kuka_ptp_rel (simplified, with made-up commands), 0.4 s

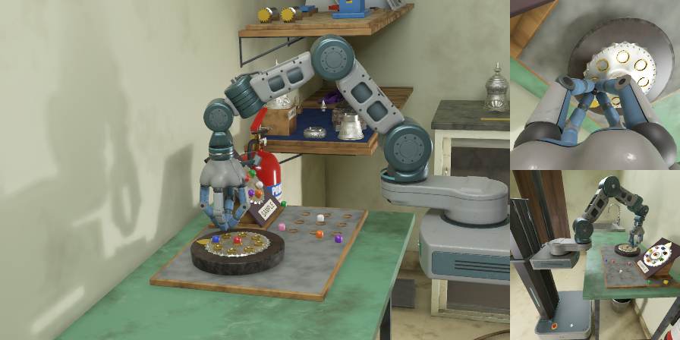R joints 5 -23 31 91 0 58 -77, 632 116 93, 0 0 -100, -9 100 0, 11, tips 0 -15 157, 15 0 157, 0 16 158, -15 0 157. Torso joints 577. Base. Camera 13 1668 688, 32 -91 -27, -95 -32 -5

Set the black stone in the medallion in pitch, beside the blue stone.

PTP_REL {A1 0.15, A2 -0.04, A3 0.53, A4 0.36, A5 -0.03, A6 -0.87, A7 -0.08}
GRIP(0.1)
